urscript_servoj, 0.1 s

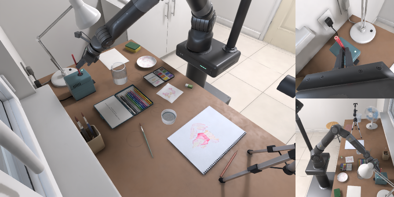R joints -21 41 -39 97 -10 9 46, 773 -173 184, 58 -45 -68, -62 -79 0, 7. Camera 962 636 754, -40 -53 -74, -78 63 -3
servoj([-0.3585, 0.7172, -0.6774, 1.6860, -0.1707, 0.1493, 0.8004])
rq_move(240)

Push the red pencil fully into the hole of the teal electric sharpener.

servoj([-0.3504, 0.7237, -0.6675, 1.6844, -0.1685, 0.1503, 0.7987])
rq_move(255)
